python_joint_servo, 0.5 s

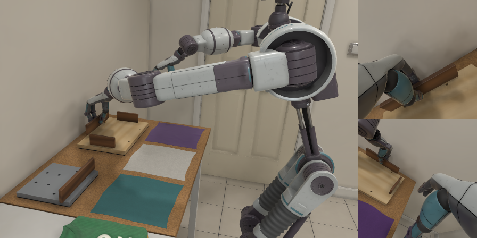R joints 90 85 -79 122 58 -55 48, 611 -428 218, 0 1 -100, 100 -2 0, 119, tips 21 -14 152, 30 130 154, 6 130 155. L joints 95 6 -94 66 39 -63 75, 877 -158 75, 5 -1 -100, -100 -1 -5, 7, tips 21 -43 154, 30 -70 155, 6 -71 154. Torso joints 503. Base. Camera 209 1259 697, 17 -92 -36, -98 -20 6
right.servo_j([1.568, 1.489, -1.373, 2.133, 1.007, -0.968, 0.842])
right.gripper.move(0.119)
right.move_thumb(0.021, -0.014, 0.152)
right.move_index(0.030, 0.130, 0.154)
right.move_middle(0.006, 0.130, 0.155)
left.servo_j([1.651, 0.106, -1.640, 1.150, 0.681, -1.106, 1.317])
left.gripper.move(0.007)
left.move_thumb(0.021, -0.043, 0.154)
left.move_index(0.030, -0.070, 0.155)
left.move_middle(0.006, -0.071, 0.154)
torso.move(0.503)
base.move(0.000, 0.000, 0.000)

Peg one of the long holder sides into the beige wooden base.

left.servo_j([1.645, 0.103, -1.642, 1.146, 0.669, -1.106, 1.329])
left.gripper.move(0.000)
left.move_thumb(0.024, -0.061, 0.148)
left.move_index(0.029, -0.058, 0.150)
left.move_middle(0.006, -0.066, 0.152)
